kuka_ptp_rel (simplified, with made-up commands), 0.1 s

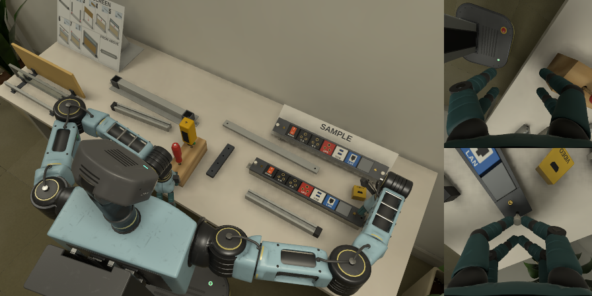R joints 72 87 -80 71 -88 82 -152, 392 -623 808, 0 0 -100, 71 -70 0, 8, tips 19 -13 131, 19 11 131, -19 6 130, -19 -6 130. L joints 91 28 -101 132 -97 81 120, 278 41 809, 0 0 -100, 96 27 0, 66, tips 19 41 131, 19 -41 131, -19 -41 131, -19 41 131. Torso joints 592. Base. Camera -153 -324 1902, 51 19 -84, 30 -95 -3

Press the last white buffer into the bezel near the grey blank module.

R: PTP_REL {A1 -0.27, A2 -0.09, A3 -0.11, A4 -0.16, A5 0.11, A6 -0.37, A7 -0.09}
R: GRIP(0.0)
L: GRIP(66.4)
